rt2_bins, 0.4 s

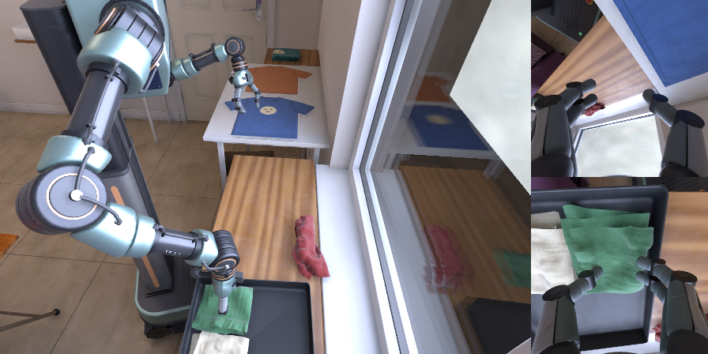R 179 -471 60, -1 8 -100, 30 95 8, 46, tips 0 -32 146, 12 31 147, -12 31 147. L 388 216 242, 14 -37 -92, 87 49 -7, 65, tips 0 42 145, 12 -40 146, -12 -40 146. Base. Camera 176 -884 846, 19 73 -66, 97 -24 1

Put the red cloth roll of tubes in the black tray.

0 129 129 142 127 136 128 161 128 128 128 128 128 128 128 128 128 128 128 128 128 128 128 124 128 128 128 128 128 128 128 128 128 128 128 128
